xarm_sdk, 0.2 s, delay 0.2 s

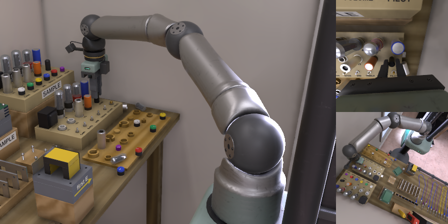R 625 -394 75, 0 0 -100, 10 -100 0, 20. Camera -54 745 660, 31 -84 -44, -93 -36 3
arm.set_servo_cartesian([624.8, -394.5, 75.5, 179.8, 0.2, 5.7])
arm.set_gripper_position(154)

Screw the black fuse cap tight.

arm.set_servo_cartesian([624.2, -394.8, 75.5, 180.0, 0.1, 4.5])
arm.set_gripper_position(112)
